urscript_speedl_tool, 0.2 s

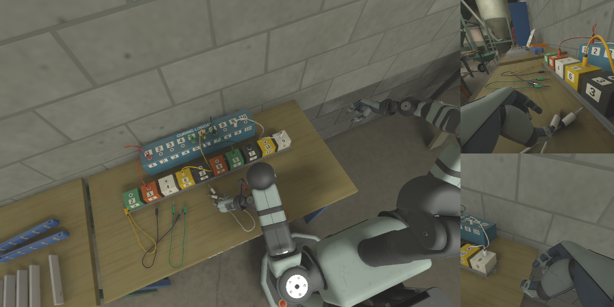R 445 840 594, -56 82 -14, -24 1 97, 15, tips 13 20 104, 12 59 106, 6 36 62, -8 34 55. L -116 1064 325, -38 75 54, 85 5 53, 16, tips 12 -20 105, 13 -59 105, 5 -36 62, -8 -34 56. Base. Camera 1915, -6 89 46, 100 6 0

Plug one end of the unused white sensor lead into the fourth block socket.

speedl(in_tool([0.000, 0.000, 0.000, 0.00, 0.00, 0.00]), a=5) # right
rq_move(207) # right
set_thumb([0.000, 0.000, 0.000]) # right
set_index([0.000, 0.000, 0.000]) # right
set_middle([0.000, 0.000, 0.000]) # right
set_ring([0.000, 0.000, 0.000]) # right
speedl(in_tool([-0.006, -0.003, 0.024, 0.00, 0.02, -0.22]), a=5) # left
rq_move(207) # left
set_thumb([0.000, 0.000, 0.000]) # left
set_index([0.000, 0.000, 0.000]) # left
set_middle([0.000, 0.000, 0.000]) # left
set_ring([0.000, 0.000, 0.000]) # left
set_base([0.000, 0.000, 0.00])
